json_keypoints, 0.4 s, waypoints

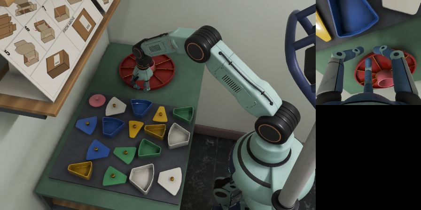R 555 -300 82, 5 -3 -100, 66 -75 5, 26, tips 0 -21 146, 19 11 147, -18 11 146. Base. Camera 266 698 1177, 13 -63 -77, -98 -21 0
{"arm": {"points": [548.1, -296.7, 202.3, 539.2, -282.4, 81.2, 570.0, -317.1, 83.7], "thumb": [0.0, -21.0, 146.4], "index": [18.7, 11.0, 146.6], "middle": [-18.3, 10.5, 146.3]}, "base": [0.0, 0.0, 0.000]}

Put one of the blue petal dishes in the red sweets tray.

{"arm": {"points": [546.2, -259.0, 194.6, 544.8, -236.5, 74.5, 550.3, -282.8, 74.8], "thumb": [0.0, -20.9, 146.4], "index": [18.8, 11.0, 146.5], "middle": [-18.4, 10.5, 146.2]}, "base": [-0.1, -0.1, 0.000]}
